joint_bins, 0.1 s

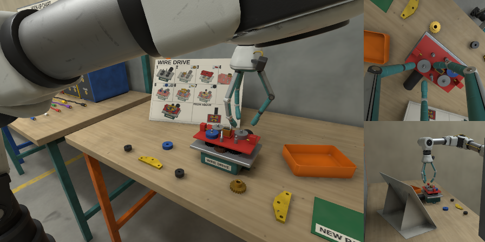R joints -33 109 41 91 -76 90 97, 503 -452 964, 0 0 -100, -11 99 0, 47, tips 0 -30 199, 26 15 200, -26 15 200. Torso joints 268. Base. Camera -4 -593 1205, 74 52 -42, 55 -83 -5

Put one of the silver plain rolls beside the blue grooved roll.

127 128 127 128 128 126 128 69 128 128 128 128 128 128 128 128 128 128 128 128 128
